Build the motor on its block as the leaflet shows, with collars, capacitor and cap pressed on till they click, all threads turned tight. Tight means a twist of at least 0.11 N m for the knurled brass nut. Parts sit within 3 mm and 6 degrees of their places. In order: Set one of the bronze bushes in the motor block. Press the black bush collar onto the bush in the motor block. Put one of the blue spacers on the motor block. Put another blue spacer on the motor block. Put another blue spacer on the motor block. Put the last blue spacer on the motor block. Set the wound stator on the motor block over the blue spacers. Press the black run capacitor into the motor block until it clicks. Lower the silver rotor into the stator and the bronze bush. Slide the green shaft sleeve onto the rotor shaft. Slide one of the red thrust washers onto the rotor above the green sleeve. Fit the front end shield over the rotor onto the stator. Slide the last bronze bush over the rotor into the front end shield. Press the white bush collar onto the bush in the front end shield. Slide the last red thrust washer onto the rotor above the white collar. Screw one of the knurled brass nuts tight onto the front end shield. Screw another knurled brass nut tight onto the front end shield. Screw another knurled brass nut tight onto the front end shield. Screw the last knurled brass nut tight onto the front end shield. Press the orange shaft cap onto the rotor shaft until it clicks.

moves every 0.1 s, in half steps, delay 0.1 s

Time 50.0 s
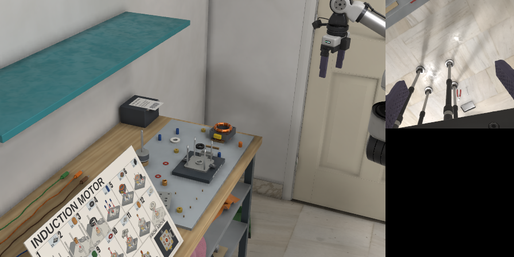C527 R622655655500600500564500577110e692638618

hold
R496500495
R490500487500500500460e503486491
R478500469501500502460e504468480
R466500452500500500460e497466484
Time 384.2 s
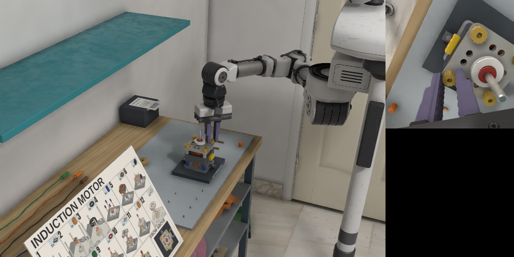C527 R522704620500600500400500496016e596656671

R500500498498614500500
R500500498498616500500
R500500498498614498500e500488500
R500500498498614498500
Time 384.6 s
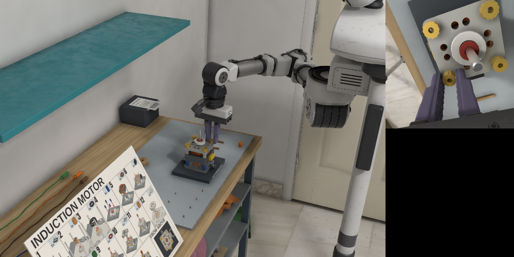C527 R522704620500600500423500564016e596654671

R498500498498614500500
R498500500500614500500e500490500
R498500500498614500500
R498500500498616500500e504484500
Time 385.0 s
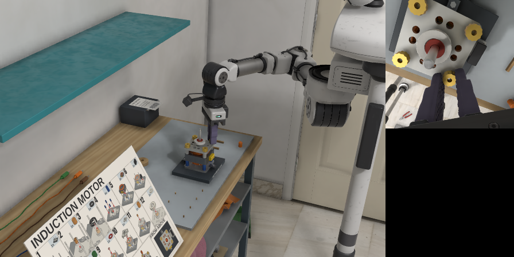C527 R522704620500600500496500600016e596652671

R498500500498616500500
R498500500500614500500
R498500500500614500500e500488500
R498500500498614500500
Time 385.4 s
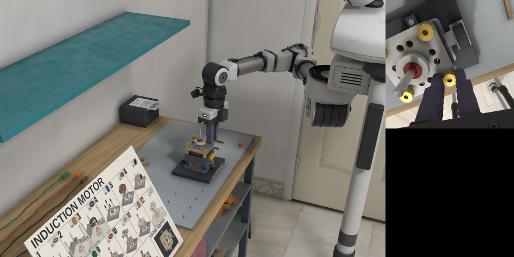C527 R522704620500600500572500570016e596649671

R500500500498614500500e502484498
R500500500498614500500
R500500500500610500500e500484498
R500500500500592500500
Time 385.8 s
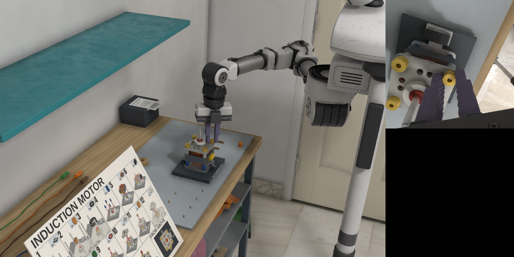C527 R522704620500600500599500486016e597646671

R500500500500568500500
R500500500500538500500
hold
hold
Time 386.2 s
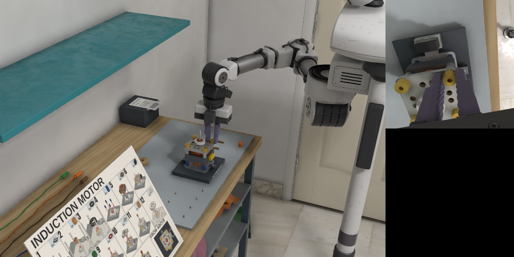C527 R522704620500600500593500464016e596645671

hold
R500500500500510500500
R500500500500518500500e502492500
R500500500500514500500
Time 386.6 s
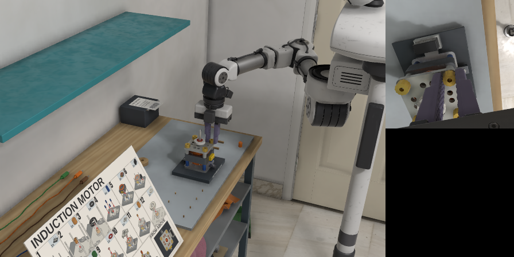C527 R522704620500600500591500459016e596644671

hold
hold
R500500500498502500510
R500496500498502500505
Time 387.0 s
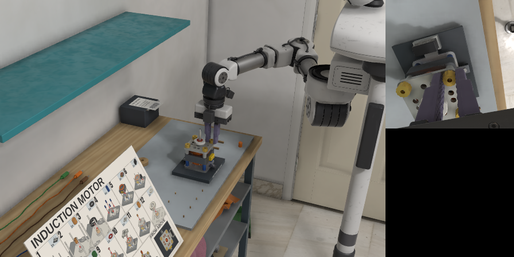C527 R522704620500600500590500456016e597644671

R500480500
R502460502500500500512
R506466506502496500500
R510484514502492498500
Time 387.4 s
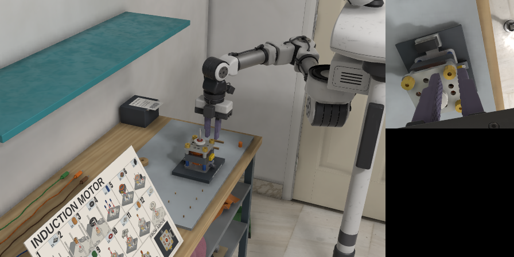C527 R522698621500600500590500457027e598642671

R518500526500484498500
R528510538498476500500
R536518546500468502500e568520500
R540524552500464500500e568518496
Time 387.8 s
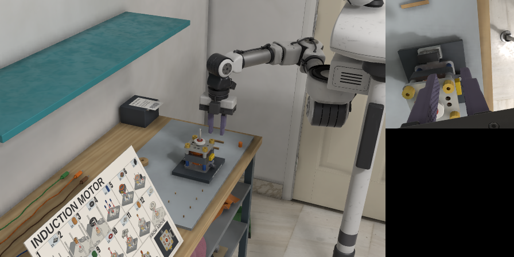C527 R528700628500600500596500473028e607645671

R542530554500462500500
R542534558502462500500
R542534556502462500500
R542534556500462500500
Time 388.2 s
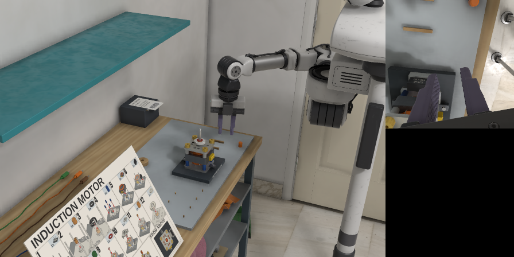C527 R537707640500600500600500500028e622651669

R542534556500462500500e566520482
R542534556502462500500e560514482
R538532550502466500500e550512482
R532530542500470500500
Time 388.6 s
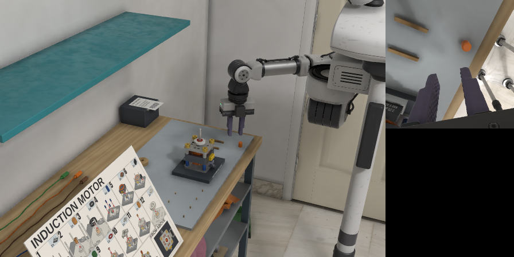C527 R546714651500600500596500527028e635655665

R524524530500478500500
R514520520500488500500
R506514508502494500500
R502508502
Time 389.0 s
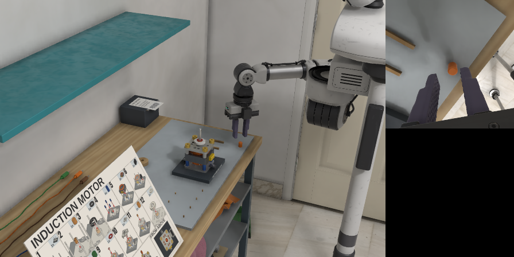C527 R550718656500600500593500538028e640657663

R500504500500500500500
hold
hold
hold
R502506498
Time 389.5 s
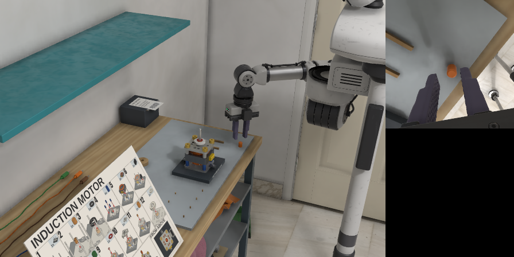C527 R550719656500600500593500538028e640657663

R506516494
R506524496
R502528498
R500524500
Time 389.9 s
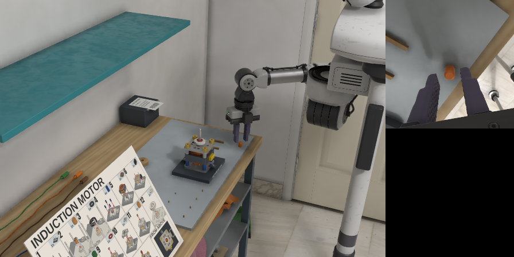C527 R551723655500600500593500538028e640660662

R500516500
hold
hold
R498500500500500500472
hold
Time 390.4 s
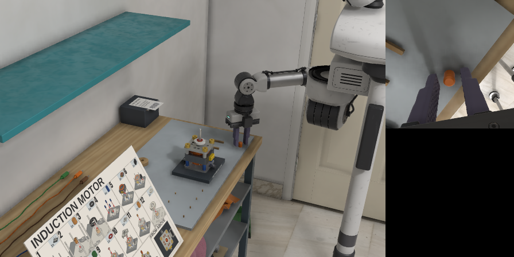C527 R551726655500600500593500538028e640661662

hold
hold
hold
hold
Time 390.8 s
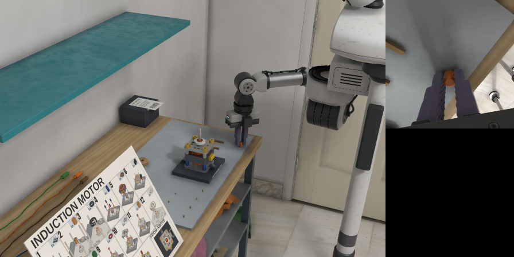C527 R550726655500600500593500538013e640661662

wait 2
R500486498
R500470498e500480500
R496458494500496500500e492468504
R486452486500492500500e484468510
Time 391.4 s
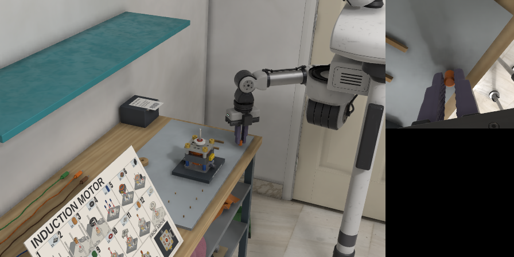C527 R550721655500600500592500538013e640657663

R472446472500484500500e466476516
R458438462500476500500
R448438450500470500500
R440438444500466500500
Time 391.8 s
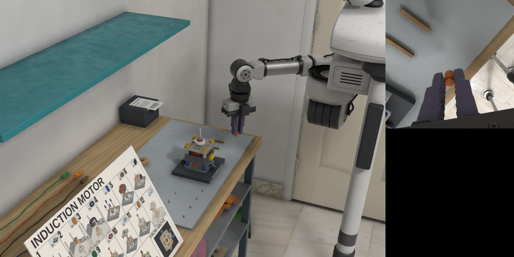C527 R543709648500600500586500550013e630651667

R436438442500466500500
R436438440500466500500e406460516
R438440440500464500500
R438446440500464500500
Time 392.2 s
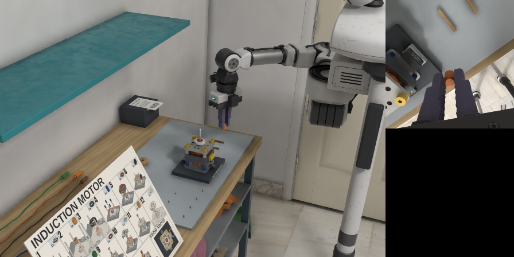C527 R530696636500600500571500571013e610644671

R436454442500466500500
R438460444500466500500
R444472448500468500500
R452484454500472500500e430488490
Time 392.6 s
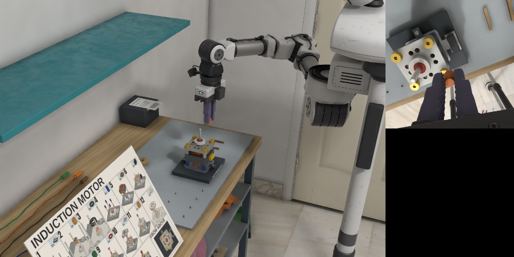C527 R516686624500600500550500586013e590639670

R466496466498480500500e452488490
R478502480498488500500e472496494
R490504492e488502498
R496504498e496504500
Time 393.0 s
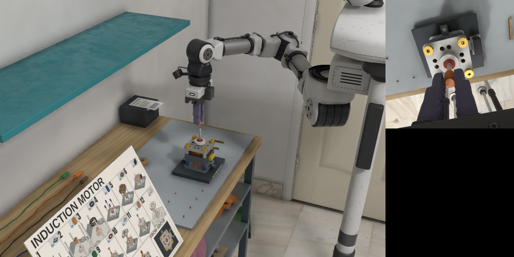C527 R510685617501600500539500592013e583638668

Re498504500
hold
hold
R510502498
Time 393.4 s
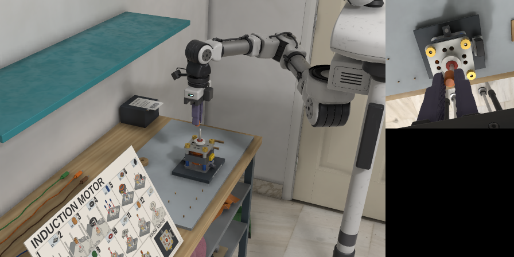C527 R509686617501600500539500592013e583639668

R518504494
R514510496
R504514498
R500514500
